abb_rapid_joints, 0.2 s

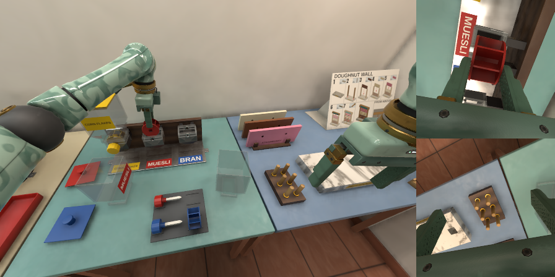R joints 122 67 -85 136 -110 126 -152, 335 -258 1062, 0 0 -100, 0 100 0, 110. L joints 96 24 -72 59 124 -137 5, 628 234 977, -3 13 -99, 98 19 0, 38. Torso joints 268. Base. Camera 178 2 1309, 73 2 -68, 3 -100 0
T_ROB_R: MoveAbsJ [122.0,66.8,-84.7,136.3,-109.9,125.7,-152.1], vmax, fine, tool0;
T_ROB_R: g_MoveTo 110.0;
T_ROB_L: MoveAbsJ [95.8,23.6,-71.7,59.2,123.8,-136.6,4.9], vmax, fine, tool0;
T_ROB_L: g_MoveTo 37.7;
Set_torso [268.5];
Set_base [0.0,0.0,0.0];

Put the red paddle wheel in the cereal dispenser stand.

T_ROB_L: MoveAbsJ [92.8,23.8,-70.9,59.9,119.8,-133.5,2.9], vmax, fine, tool0;
T_ROB_L: g_MoveTo 31.7;
Set_base [0.2,-0.2,0.0];
